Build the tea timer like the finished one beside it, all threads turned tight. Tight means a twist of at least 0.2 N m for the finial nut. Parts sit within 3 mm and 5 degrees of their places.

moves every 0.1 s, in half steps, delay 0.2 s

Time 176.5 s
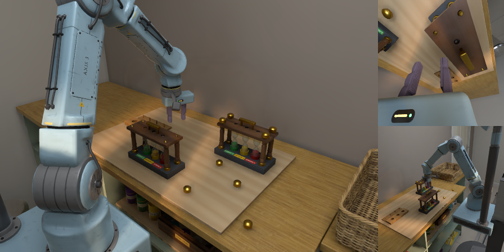C527 R491608468498600504406500467038e447507422

R586564500504556500500
R582566500504556500500e545554555
R577568503505554498500
R568570501505552498500
R556566499505546498500
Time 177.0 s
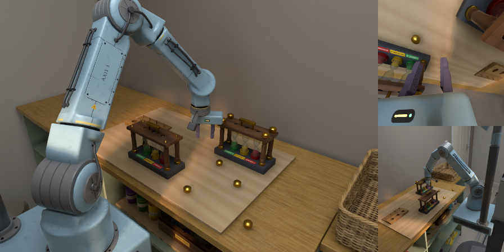C527 R515625468501600509402499520038e461521437

R536550501503534497500
R517532500501522498500
R506520500501512498500
R502510501
hold
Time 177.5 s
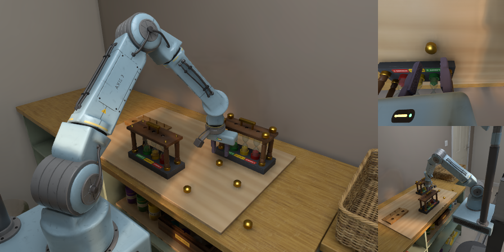C527 R525638468506599510413500550038e467531443

R500500500500500500500
hold
hold
hold
R500512496
R499524493
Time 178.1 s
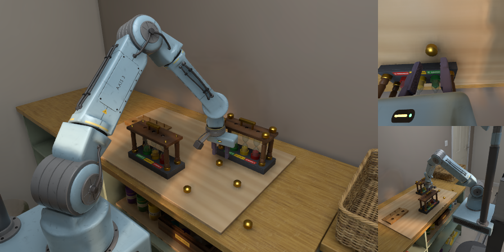C527 R526640468507599510414500552038e468531444

R500532494499500502500
R501534496
R503526499
R503516499500500500461
R501508498
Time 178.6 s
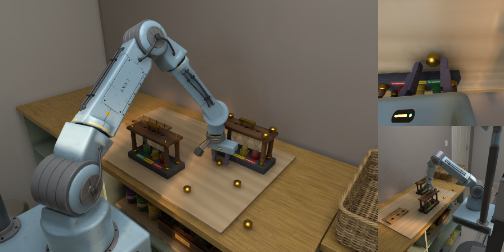C527 R526647467506599510414500552038e471535445

R503504499
hold
hold
R500500500
R500498500e495500502
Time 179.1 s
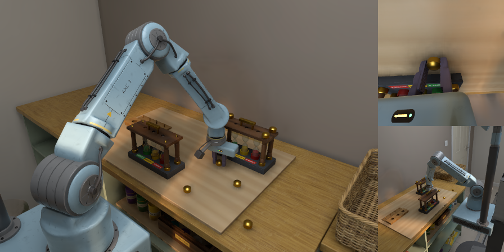C527 R526648467506599510414500552025e472536445

R496482500e485490500
R485464505e474476494
R464448509500498500500e458462487
R444438516500486500500e443452481
R432436520500452500500e453446466
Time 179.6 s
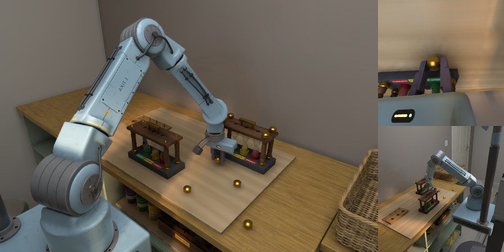C527 R524643467506599510414500551025e469533445

R432442520500416500500e475446454
R432444518502400501500e485450451
R431446517499400502500
R430448519499402502500
R429450521500398500500
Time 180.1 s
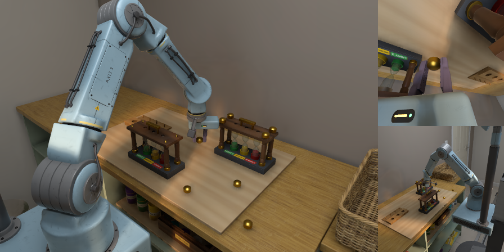C527 R506626473499599512401500490025e459519435

R428452519500400500500
R428454519499400502500
R428456519501402503500e483482478
R425456520502400501500
R424460519500400500500
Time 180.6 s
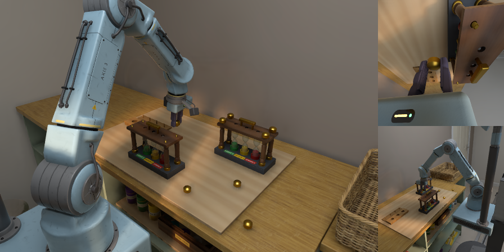C527 R484612479489599504462499408025e454510423

R425466520500400500500
R425476522500402500500
R430490519499410502500
R448508516499428502500e489508517
R470522510500448500500
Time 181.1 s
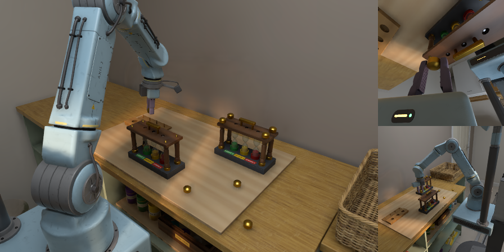C527 R463604484491599494551499414025e450508422

R486520503500468500500
R496512500500484500500
R500506500502494501500e511502500
hold
hold
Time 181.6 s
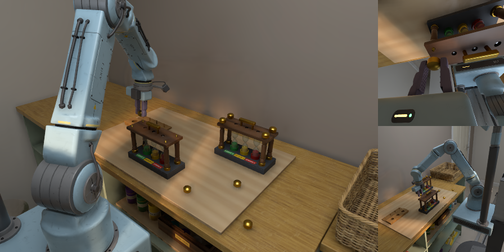C527 R459608486493599491573499432025e450510425

hold
R503510503499500502500
R506520507e516512515
R506522507e520512514
R503518503e518510509
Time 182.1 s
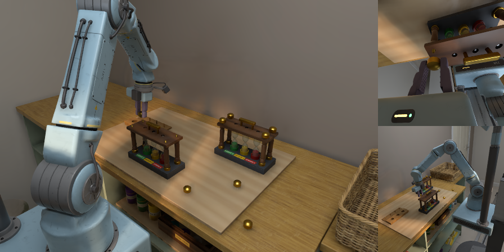C527 R459610486492599491573500432025e452511426

R500516500
R500514500499508502500
R496506499497548501500
R491504496498592499500
R488504497499612497500
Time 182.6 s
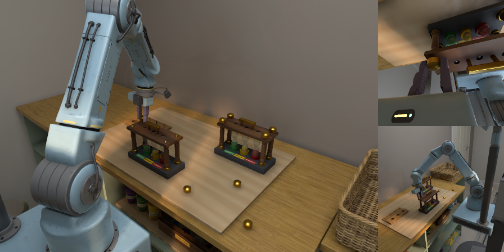C527 R459614487490599492562500422025e454512428

R489504500499614497500
R488504502498614499500e458490496
R490504504498610499500e453492499
R493504508498610499500e454496501
R494504510498610499500
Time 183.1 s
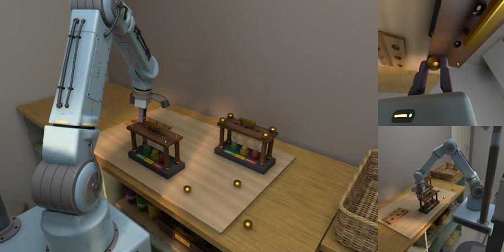C527 R456614487488599504473500404025e448510426

R496504511498608499500
R497504512498608499500
R502504512498606499500
R504504512500610500500e437514518
R506504511500608500500
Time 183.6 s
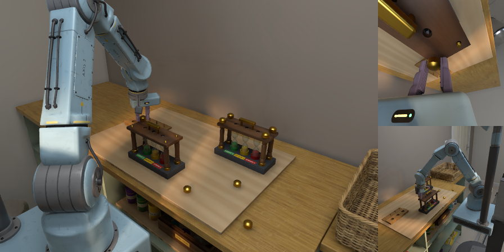C527 R454614489496599512404500473025e435509426

R508504512498610499500
R512504509498610499500
R514504508500612500500
R515504506500614500500e433546533
R518504503498616499500
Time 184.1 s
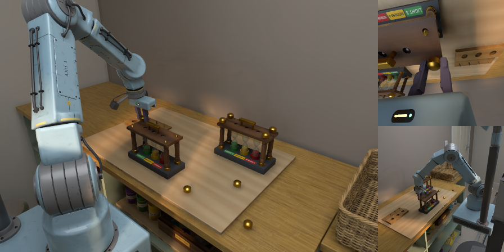C527 R456614492508599509427500568025e418514431

R517504500499614497500
R517504496501614498500
R517504494501616498500
R516504491498618499500e465562538
R513504490498614499500e470562538
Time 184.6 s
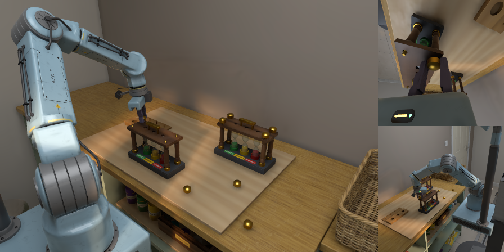C527 R459614492511599496537500593025e401529441

R511504489499612497500e477556532
R507504488499614497500e482554529
R505502487501616498500e485552526
R503502488501614498500e484552524
R500502489499614497500
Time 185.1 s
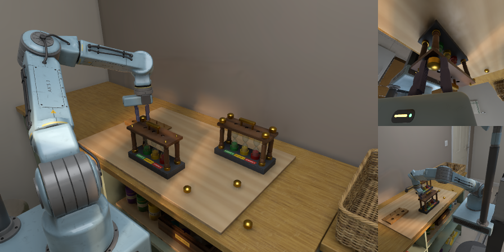C527 R461614489501599488599500511025e395544450

R497502490498616499500
R495502491498618499500
R494502493499614497500
R493502497499604497500e477572519
R492502499498600499500e478574517
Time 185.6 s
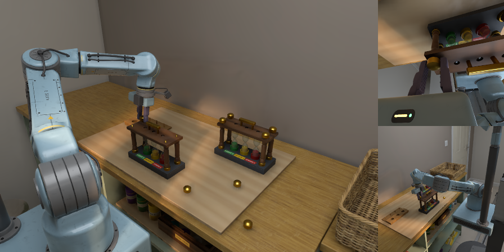C527 R459614487490599492565500424025e392554454

R491502501498606499500
R492502503499602497500
R497502503499568497500
hold
hold
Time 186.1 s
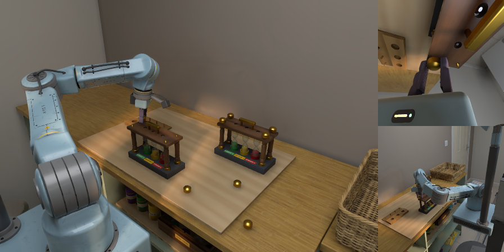C527 R456614487488599503476500403025e386574458

hold
R502502501500502500511
hold
R501500503500500500500
R501500503
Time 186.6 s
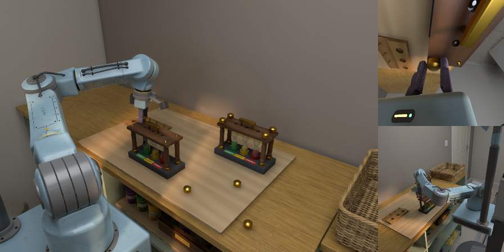C527 R456614486488599503474500403033e386574458

R503498499500490500500
R507496492500470500500
R512494492501442498500
R514496497501412498500
R514500503501396498500
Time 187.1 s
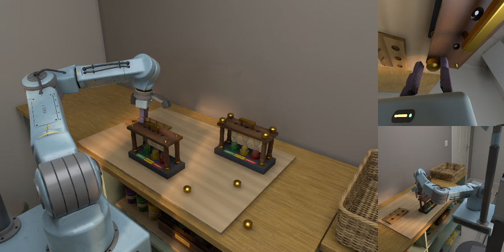C527 R458613485488599500498500400036e387569457

R515500506503388499500
R513500510503386499500
R510500513503386499500
R507498514503390499500
R505498515503388499500e511456483
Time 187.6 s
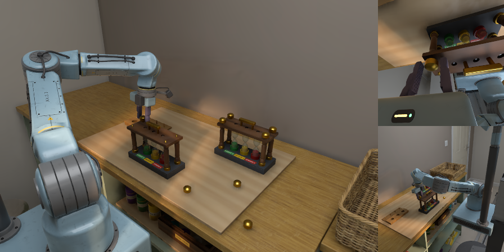C527 R461614487495599491586500448036e392553453

R500500517504388500500
R495500517504388501500
R494500515502390501500
R493500512502388501500
R487500510503388503500e522450472
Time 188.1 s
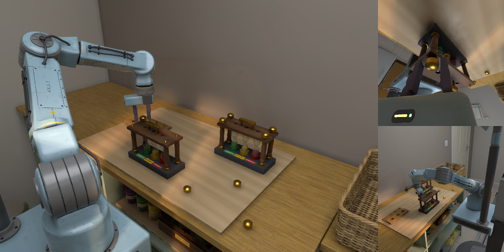C527 R461614492504600493586500550036e397540448

R486498507501390503500
R484500507501388503500
R484500502501388503500
R484500498501390503500
R483498495499390502500
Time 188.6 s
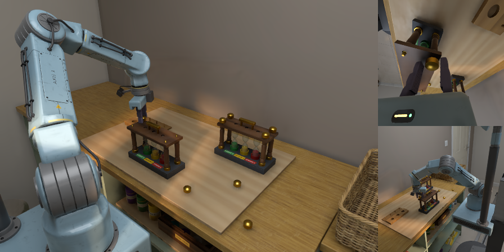C527 R458614494506600500496500600036e406525439

R486498492499388502500e545462473
R487500488499386502500e546466475
R489500485499386502500e548470478
R493500484497388501500
R498500484497388501500
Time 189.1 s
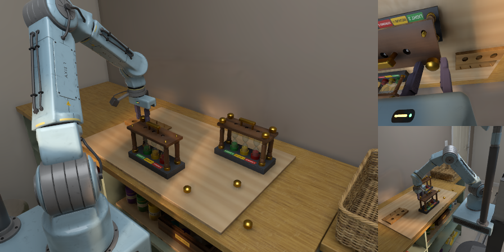C527 R454613491502600504410500544036e419515432

R500500483497390501500
R504498484497388501500
R506498485498386499500e540490486
R510500487500386500500e535492488
R512500487500390500500
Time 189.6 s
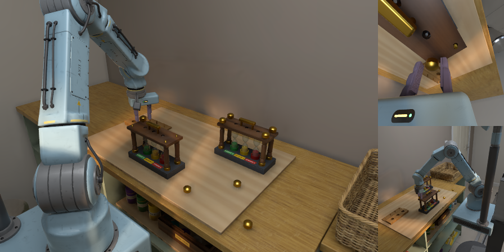C527 R454613487499600501418500442036e432510428

R513500494500402500500
R512500503500420500500
R509500506500450500500
R503502503500480500500
R502502501500496500464
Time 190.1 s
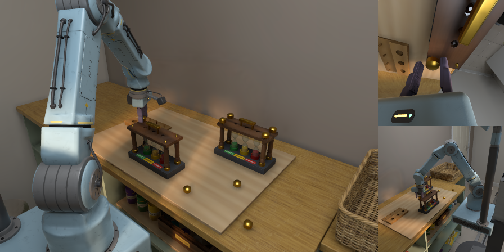C527 R457613486499600500483500401036e439509426

R500500500
hold
hold
hold
hold
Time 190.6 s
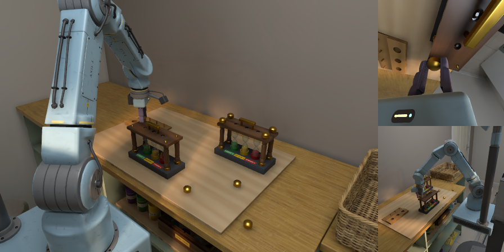C527 R457614487500600500488500401025e440509427

R496500499500526500500
R491500501500572500500
R488500502500604500500e458504509
R490500504498610499500
R491500507498614499500
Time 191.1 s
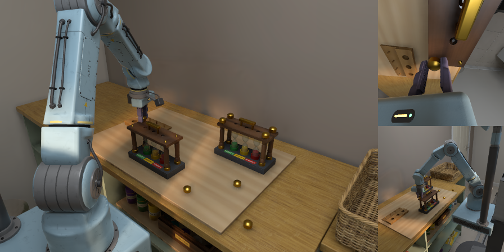C527 R456614487499600500455500411025e438510427

R494500509498614499500
R496500511498616499500
R500500511498614499500e452518517
R502500512500612500500e451522519
R504500510498610499500e456524519
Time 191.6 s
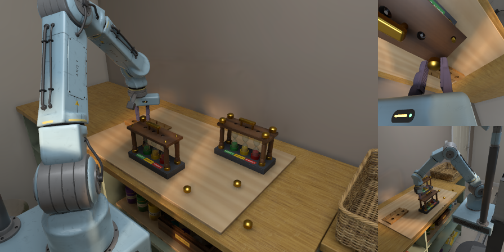C527 R455614490499600500400499498025e427512431

R507500509498612499500e458526520
R510500508499612497500e457528522
R513500505499610497500e456530523
R514500503498612499500e456534523
R515502500498610499500e459538522
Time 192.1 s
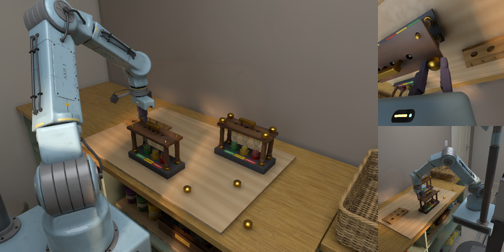C527 R456614493500600501460499592025e412521437

R514502497498614499500e456542523
R515502495498612499500e458544524
R514502493498610499500e461546523
R513502490498612499500e461548523
R510502487498610499500e461552523
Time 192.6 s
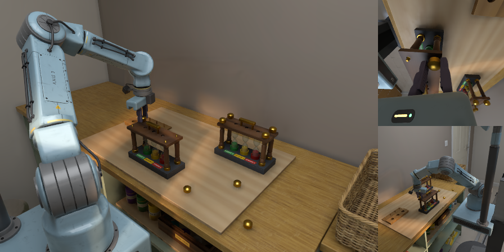C527 R459614492500600501561500579025e401532443

R508502486498610499500
R506502485498612499500
R503502486498612499500
R500502485498614499500
R497502486498614499500
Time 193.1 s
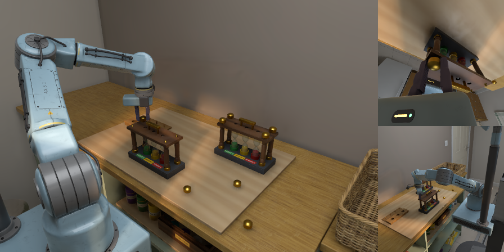C527 R461614490500600500600500497025e393543448

R496502488498614499500e473572519
R493500491498612499500e475574518
R492500493498614499500
R491500496498612499500
R490500498498612499500
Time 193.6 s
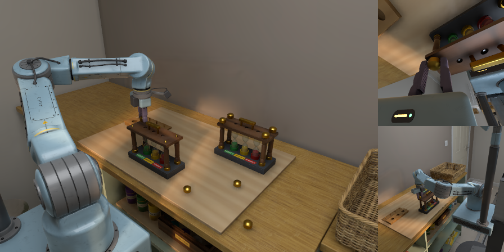C527 R459614487500600500544500410025e385561453

R494500500498586499500
R497500501498542499500
hold
hold
R502500501500498500511
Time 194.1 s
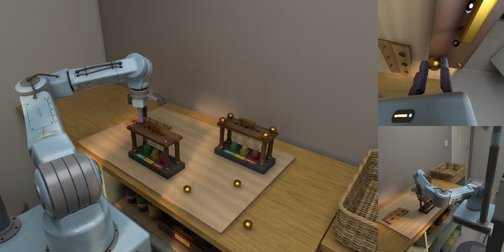C527 R457614486500600500474500404025e382575455

hold
hold
hold
R503502499500496500500
R504500495500480500500e501508503
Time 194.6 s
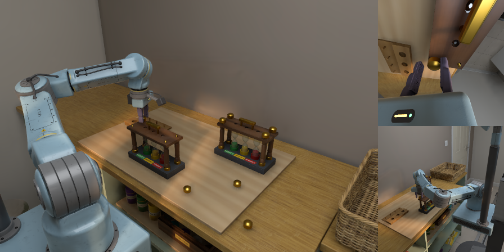C527 R457614486500600500474500404036e382575455

R506500491500458500500
R509502493500426500500
R514500497500400500500
R514500503500400500500
R512500507500406500500
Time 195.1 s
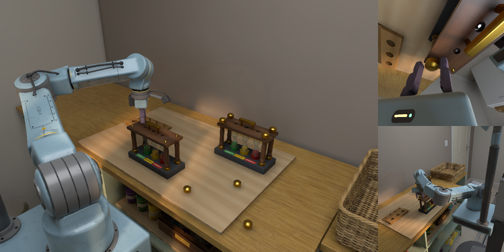C527 R459614485500600500526500404036e383568454

R512500509500404500500
R510500513500396500500
R507498514502390501500
R503498514502388501500
R500500515500388500500
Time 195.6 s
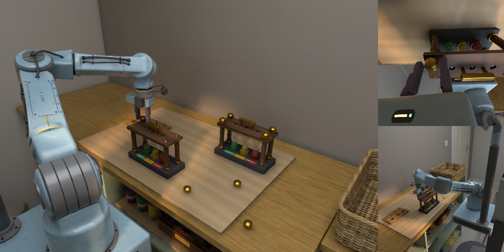C527 R461614488500600499591500458036e388555452

R498500516500390500500
R494500515502390501500
R492498514502390501500e532452480
R488498513500386500500
R486500509500386500500
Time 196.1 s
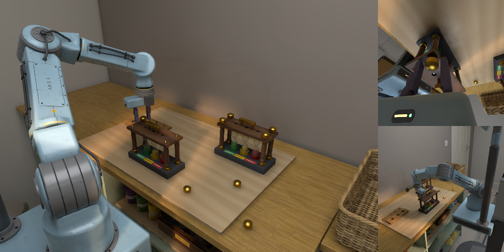C527 R461614492500600500581500559036e397538446

R485500505500388500500
R484500502500388500500e535460477
R483498500500386500500e535462477
R483498493500388500500e537462476
R485500490502388501500e540464475
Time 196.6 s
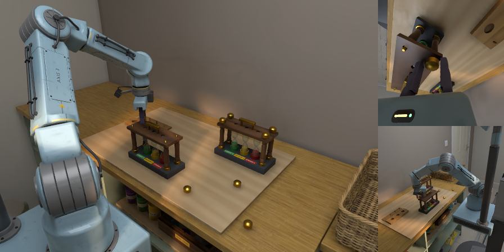C527 R457614494500600500475500597036e409524439

R487500488501386503500e542468476
R490500487500390500500
R493500484500388500500
R496500483500388500500
R500498483500388500500
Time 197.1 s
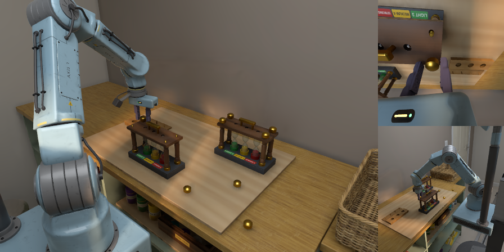C527 R453614491500600500406500535036e418516434

R504498484500388500500e540482481
R507500483502386501500e539486483
R510500487502388501500e540488486
R513500488500386500500e544490487
R515500495500398500500e540494492
